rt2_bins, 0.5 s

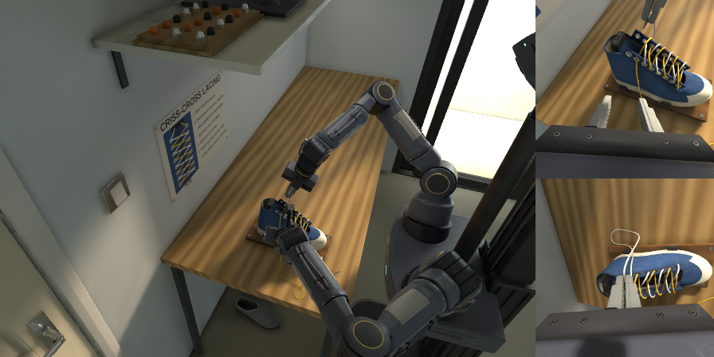R 543 -73 203, 36 -3 -93, -93 7 -36, 3. L 546 82 161, 37 -64 -68, -93 -25 -27, 42. Base. Camera 363 818 1047, 21 -73 -65, -96 -28 0

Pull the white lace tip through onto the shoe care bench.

0 135 146 121 128 128 128 247 142 120 137 109 85 76 157 128 128 128
